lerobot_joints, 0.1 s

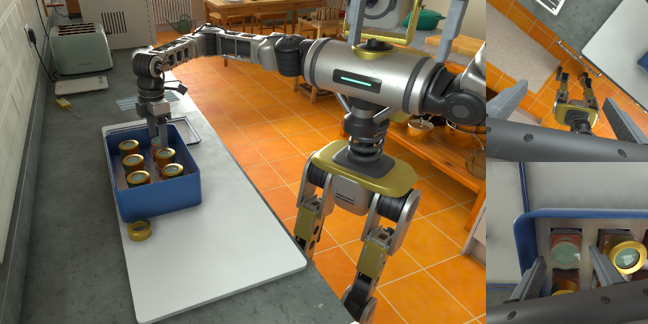R joints 71 87 -70 105 -91 91 29, 364 -451 109, 0 -1 -100, 20 98 0, 63. L joints 163 21 -132 73 -28 108 -144, 369 163 481, 0 0 -100, 0 -100 0, 110. Torso joints 472. Base. Camera 878 343 615, -62 -56 -54, -67 74 -1
{"right_j1.pos": 70.7, "right_j2.pos": 87.3, "right_j3.pos": -69.6, "right_j4.pos": 105.3, "right_j5.pos": -90.9, "right_j6.pos": 91.3, "right_j7.pos": 29.5, "right_grip.pos": 57, "left_j1.pos": 162.9, "left_j2.pos": 20.5, "left_j3.pos": -132.4, "left_j4.pos": 72.8, "left_j5.pos": -27.7, "left_j6.pos": 108.1, "left_j7.pos": -144.0, "left_grip.pos": 100, "t1.pos": 471.7, "forward.pos": 0.0, "left.pos": 0.0, "turn_left.pos": 0.0}

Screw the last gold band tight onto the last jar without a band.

{"right_j1.pos": 73.5, "right_j2.pos": 82.9, "right_j3.pos": -66.9, "right_j4.pos": 103.0, "right_j5.pos": -90.2, "right_j6.pos": 97.5, "right_j7.pos": 28.4, "right_grip.pos": 57, "left_j1.pos": 162.8, "left_j2.pos": 20.5, "left_j3.pos": -132.5, "left_j4.pos": 72.7, "left_j5.pos": -27.8, "left_j6.pos": 108.1, "left_j7.pos": -144.1, "left_grip.pos": 100, "t1.pos": 471.7, "forward.pos": 0.0, "left.pos": 0.0, "turn_left.pos": 0.0}
